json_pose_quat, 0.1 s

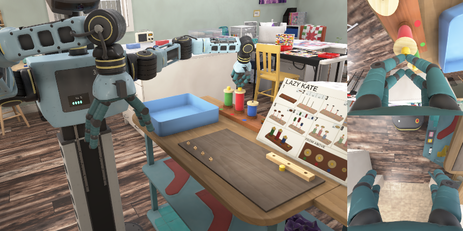R 508 -46 1153, 0 0 -100, 0 100 0, 112, tips 19 -66 131, 19 66 131, -19 66 131, -19 -66 131. L 23 795 1009, -32 17 -93, -46 -89 0, 0, tips 18 8 131, 19 -7 131, -19 -8 131, -19 7 131. Base. Camera 1049 -229 1408, -80 48 -37, 53 85 -5
{"right": {"position": [0.508, -0.046, 1.153], "rotation": [0.001, 0.000, -1.000, -0.001], "gripper": 0.112, "thumb": [0.019, -0.066, 0.131], "index": [0.019, 0.066, 0.131], "middle": [-0.019, 0.066, 0.131], "ring": [-0.019, -0.066, 0.131]}, "left": {"position": [0.023, 0.795, 1.009], "rotation": [0.045, -0.954, 0.234, 0.181], "gripper": 0.000, "thumb": [0.018, 0.008, 0.131], "index": [0.019, -0.007, 0.131], "middle": [-0.019, -0.008, 0.131], "ring": [-0.019, 0.007, 0.131]}, "base": [0.000, 0.000, 0.000]}

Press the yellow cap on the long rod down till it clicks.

{"right": {"position": [0.508, -0.041, 1.154], "rotation": [0.001, 0.000, -1.000, 0.002]}, "left": {"position": [0.023, 0.800, 1.012], "rotation": [0.045, -0.953, 0.235, 0.186], "gripper": 0.027, "thumb": [0.018, 0.022, 0.131], "index": [0.019, -0.022, 0.132], "middle": [-0.019, -0.021, 0.132], "ring": [-0.019, 0.021, 0.132]}}
